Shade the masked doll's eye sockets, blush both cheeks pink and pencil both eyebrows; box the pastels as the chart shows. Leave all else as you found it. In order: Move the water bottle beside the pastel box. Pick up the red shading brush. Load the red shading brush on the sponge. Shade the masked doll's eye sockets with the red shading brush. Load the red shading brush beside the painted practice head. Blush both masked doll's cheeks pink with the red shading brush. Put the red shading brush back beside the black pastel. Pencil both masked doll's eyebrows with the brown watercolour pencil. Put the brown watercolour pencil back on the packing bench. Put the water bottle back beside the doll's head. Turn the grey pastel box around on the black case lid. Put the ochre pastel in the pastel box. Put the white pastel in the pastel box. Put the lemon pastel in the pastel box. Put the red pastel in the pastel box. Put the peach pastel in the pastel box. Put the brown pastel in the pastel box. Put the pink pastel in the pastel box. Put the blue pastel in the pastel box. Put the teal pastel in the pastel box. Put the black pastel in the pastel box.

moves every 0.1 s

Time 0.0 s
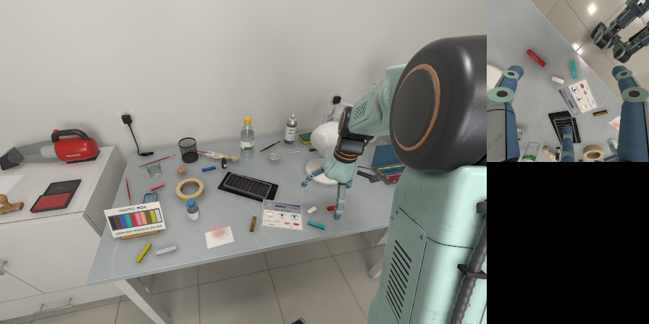C541 R568623359500600501411501455142t500418647i571541647m429541647e546516287 E473540

hold
E510509
E532530
E556552
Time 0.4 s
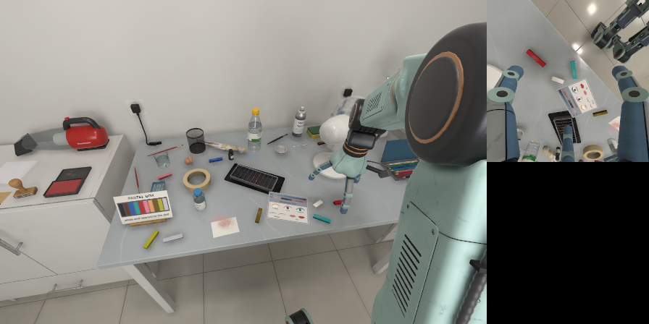C544 R577621355500600501408501461142t500418647i571541647m429541647e550515285 E477544

E567562
E555551
hold
hold
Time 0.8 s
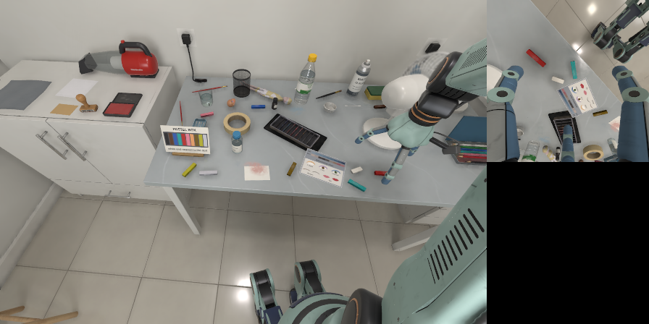C556 R602617338500600501402501482142t500418647i571541647m429541647e560511275 E489556

hold
hold
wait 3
B502502499
B508506496
